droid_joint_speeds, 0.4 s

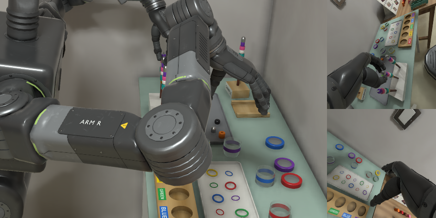R joints 110 35 -72 114 -107 101 -106, 471 -98 1055, 0 0 -100, 100 0 0, 96, tips 15 -12 123, 21 106 124, 4 106 125, -13 107 122, -28 104 102. L joints 136 95 -111 121 110 -73 -22, 366 350 960, -1 0 -100, -65 76 1, 16, tips 16 -31 124, 24 -62 126, 6 -61 125, -10 -42 57, -22 -42 51. Torso joints 207. Base. Camera 235 -1071 1584, 8 87 -48, 100 -7 4

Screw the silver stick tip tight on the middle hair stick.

[-0.01, 0.00, 0.00, 0.00, -0.01, -0.01, 0.00, 0.00, 0.000, 0.000, 0.000, 0.000, 0.000, 0.000, 0.000, 0.000, 0.000, 0.000, 0.000, 0.000, 0.000, 0.000, 0.000, 0.12, -0.02, -0.03, 0.63, -1.23, -0.34, 2.50, 0.80, 0.000, 0.000, 0.000, -0.002, 0.002, 0.000, 0.000, 0.000, 0.000, 0.000, 0.002, 0.010, 0.002, 0.001, 0.006, 0.002, 0.000, 0.000, 0.000]
